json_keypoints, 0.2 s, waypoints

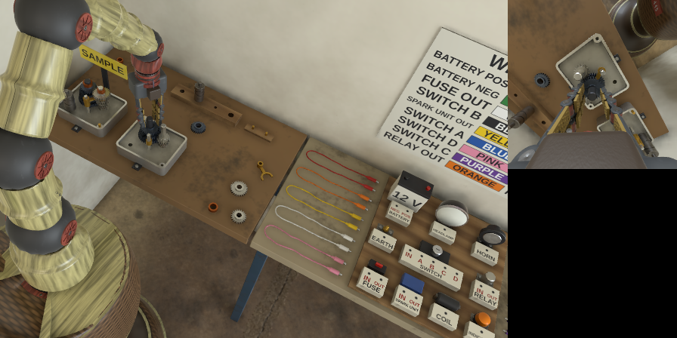R 502 105 119, 1 0 -100, -89 46 -1, 33. Base. Camera -192 -467 1169, 56 18 -81, 50 -85 16
{"arm": {"points": [501.2, 105.0, 238.9, 525.6, 92.4, 119.1, 478.2, 116.8, 118.7]}, "base": [0.0, 0.0, 0.000]}

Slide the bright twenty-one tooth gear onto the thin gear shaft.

{"arm": {"points": [499.1, 90.3, 270.5, 527.9, 75.3, 150.7, 471.6, 104.3, 150.3]}}
